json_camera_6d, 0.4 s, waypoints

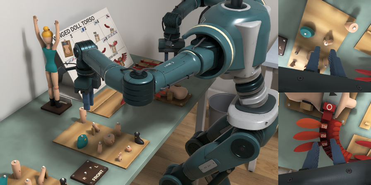R 139 -118 1819, 0 88 47, -100 1 -1, 26. L -177 42 1453, -1 86 51, 29 -48 83, 22. Base. Camera 909, 1 -86 -50
{"right": {"position": [0.139, -0.118, 1.819], "rotation": [0.010, 0.470, -0.882, -1.000, 0.005, -0.009], "gripper": 0.026}, "left": {"position": [-0.177, 0.042, 1.453], "rotation": [-0.958, -0.152, 0.243, 0.287, -0.485, 0.826], "gripper": 0.022}, "base": [0.000, 0.000, 0.000]}

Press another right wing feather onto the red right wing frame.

{"right": {"position": [0.134, -0.133, 1.815], "rotation": [-0.007, 0.478, -0.878, -1.000, -0.002, 0.007], "gripper": 0.026}, "left": {"position": [-0.177, 0.042, 1.453], "rotation": [-0.958, -0.152, 0.242, 0.286, -0.487, 0.826], "gripper": 0.022}, "base": [0.000, 0.000, 0.000]}
